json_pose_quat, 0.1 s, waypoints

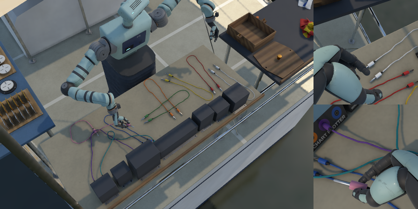R 542 -353 73, 50 62 -60, 32 -78 -54, 3, tips 13 28 104, 14 49 105, 6 38 53. L 438 417 221, 56 -66 -50, -18 -68 71, 18, tips 13 -18 104, 13 -61 105, 5 -36 62. Base. Camera 1362 -688 1628, -45 30 -84, 60 80 -3
{"right": {"position": [0.542, -0.353, 0.073], "rotation": [0.328, -0.891, -0.065, -0.307], "gripper": 0.003, "thumb": [0.013, 0.028, 0.104], "index": [0.014, 0.049, 0.105], "middle": [0.006, 0.038, 0.053]}, "left": {"position": [0.438, 0.417, 0.221], "rotation": [0.396, 0.865, 0.038, 0.306], "gripper": 0.018, "thumb": [0.013, -0.018, 0.104], "index": [0.013, -0.061, 0.105], "middle": [0.005, -0.036, 0.062]}, "base": [0.000, 0.000, 0.000]}

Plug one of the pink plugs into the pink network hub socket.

{"right": {"position": [0.568, -0.316, 0.071], "rotation": [0.369, -0.877, 0.003, -0.309], "gripper": 0.000, "thumb": [0.014, 0.038, 0.101], "index": [0.015, 0.039, 0.101], "middle": [0.005, 0.038, 0.054]}, "left": {"rotation": [0.397, 0.864, 0.039, 0.307], "index": [0.013, -0.062, 0.105], "middle": [0.005, -0.036, 0.063]}, "base": [0.000, 0.001, 0.000]}
